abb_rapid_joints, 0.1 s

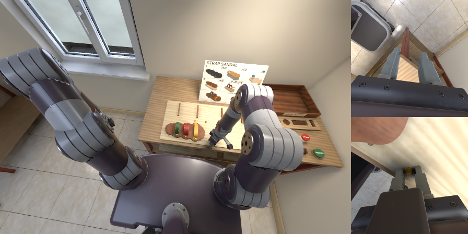R joints 1 26 61 91 -10 2 -41, 331 -194 26, -1 -1 -100, 77 -64 -1, 24. L joints 48 20 24 123 0 12 -105, 253 402 165, 1 1 -100, 84 54 1, 38. Torso joints 782. Base. Camera 9 10 842, 50 7 -86, 14 -99 0
T_ROB_R: MoveAbsJ [0.9,26.4,61.3,90.7,-10.2,2.3,-40.6], vmax, fine, tool0;
T_ROB_R: g_MoveTo 24.4;
T_ROB_L: MoveAbsJ [47.8,20.1,23.6,123.3,0.0,12.4,-105.0], vmax, fine, tool0;
T_ROB_L: g_MoveTo 38.3;
Set_torso [782.0];
Set_base [0.0,0.0,0.0];

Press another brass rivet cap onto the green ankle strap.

T_ROB_R: MoveAbsJ [0.8,26.2,61.5,90.6,-10.3,2.5,-40.5], vmax, fine, tool0;
T_ROB_R: g_MoveTo 0.4;
Set_base [0.0,0.1,0.0];
